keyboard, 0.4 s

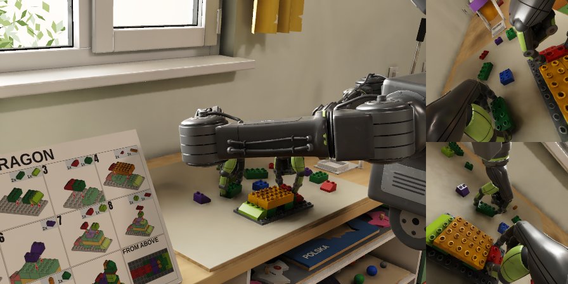R 216 498 1322, 1 100 1, -66 0 76, 15, tips 15 26 124, 16 68 125, 6 45 63, -10 42 56, -22 42 51. L 77 530 1382, 0 100 1, -50 0 -87, 41, tips 15 -8 124, 15 -83 125, 6 -44 74, -10 -40 66, -21 -39 59. Base. Camera 558, 2 28 96, 100 -6 0

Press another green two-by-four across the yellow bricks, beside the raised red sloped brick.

R> f7 x15 L> x17 thumb 1 -7 -1 index 1 7 -1 middle 0 0 -4 ring 0 0 -4 little 1 -1 -4
